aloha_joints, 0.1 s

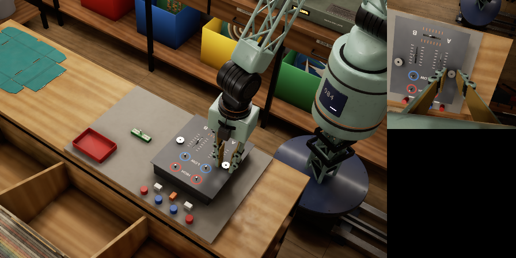R joints -11 38 111 0 31 -20, 736 137 100, 0 0 -100, -51 86 0, 33. Torso joints 166. Base. Camera 1253 761 1154, -35 -56 -75, -87 49 4
[-0.191, 0.666, 1.929, 0.000, 0.547, -0.348, 0.19, 0.166, 0.000, 0.000, 0.000]

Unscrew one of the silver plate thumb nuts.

[-0.191, 0.666, 1.929, 0.001, 0.547, 0.000, 0.19, 0.166, 0.000, 0.000, 0.000]
